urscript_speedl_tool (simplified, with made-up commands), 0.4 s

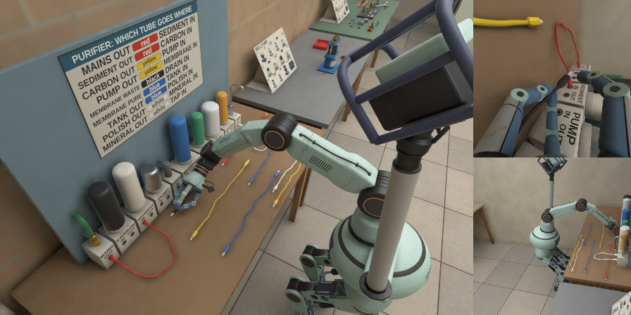R -219 919 707, -48 44 -76, -72 -69 5, 31, tips 0 -8 146, 45 26 146, -9 5 147. Base. Camera 1766, 0 68 73, 100 0 0

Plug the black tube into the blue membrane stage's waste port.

speedl(in_tool([0.002, -0.002, 0.002, 0.00, 0.00, 0.00]), a=5)
rq_move(226)
set_thumb([0.000, 0.000, 0.000])
set_index([0.000, 0.000, 0.000])
set_middle([0.000, 0.000, 0.000])
set_base([0.000, 0.000, 0.000])
